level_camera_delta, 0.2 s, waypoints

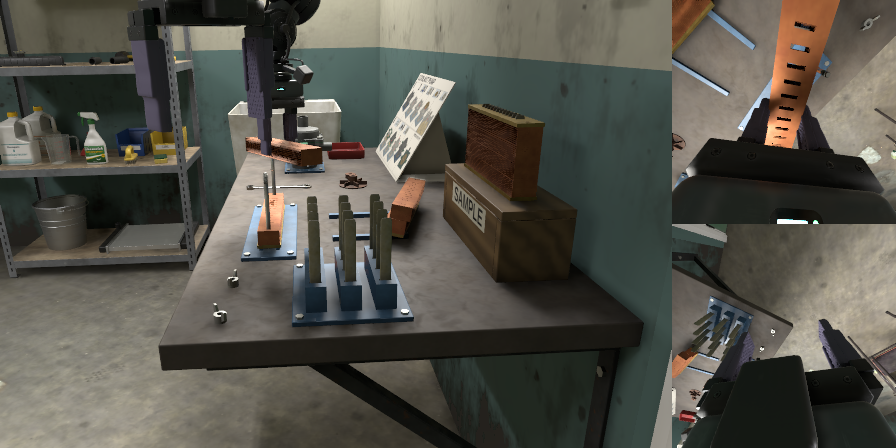R -114 59 495, 0 100 0, -73 0 -68, 94. L -112 191 1001, 1 100 -6, -86 -2 -50, 39. Base. Camera 374, -1 33 95, 100 2 0

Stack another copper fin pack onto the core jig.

R500500500 L491501518503518499490 B500500500
